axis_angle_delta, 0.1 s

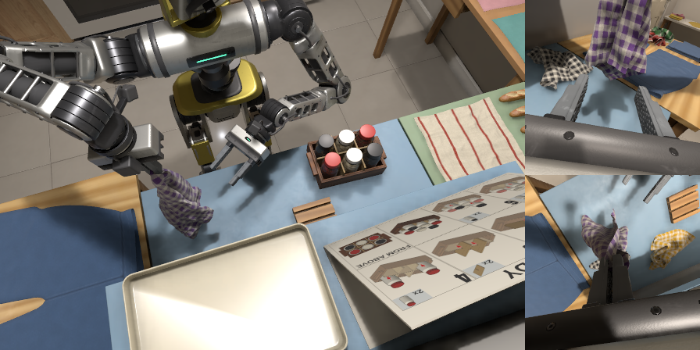R 387 -170 1252, 0 14 -99, 17 98 14, 3. L 337 -50 1031, 52 -83 -22, -85 -53 -1, 58. Base. Camera 713 -22 1849, -38 7 -92, 28 96 -4

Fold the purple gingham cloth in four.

right position: 0.0 0.0 0.0; gripper: 0.4
left position: -0.8 -1.0 0.2; rotation: -0.12 -0.06 0.99 6.3
